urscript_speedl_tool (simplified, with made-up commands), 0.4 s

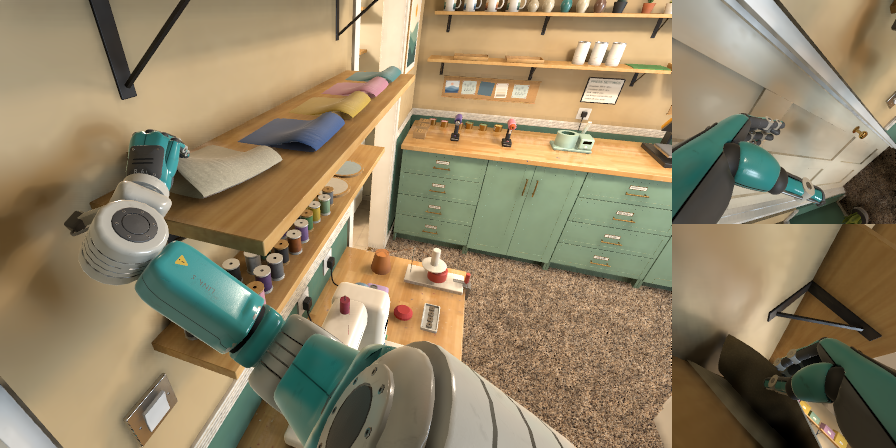R -214 164 411, -9 38 92, -3 -93 37, 0, tips 10 23 84, 16 34 83, 3 32 83, -9 30 81, -17 30 72. L -254 58 40, 0 100 0, 94 0 -33, 63, tips 10 8 81, 14 -69 82, 3 -70 83, -8 -70 80, -19 -69 68. Head -70 33. Camera 1766, 0 54 84, 100 0 0

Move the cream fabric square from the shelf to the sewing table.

right: speedl(in_tool([0.001, 0.067, -0.028, 0.00, 0.00, 0.00]), a=5)
right: rq_move(255)
right: set_thumb([0.000, 0.000, 0.000])
right: set_index([0.000, 0.000, 0.000])
right: set_middle([0.000, 0.000, 0.000])
right: set_ring([0.000, 0.000, 0.000])
right: set_little([0.000, 0.000, 0.000])
left: speedl(in_tool([0.000, 0.000, 0.000, 0.00, 0.00, 0.00]), a=5)
left: rq_move(0)
left: set_thumb([0.000, 0.000, 0.000])
left: set_index([0.000, 0.000, 0.000])
left: set_middle([0.000, 0.000, 0.000])
left: set_ring([0.000, 0.000, 0.000])
left: set_little([0.000, 0.000, 0.000])
set_head([0.00, 0.00])
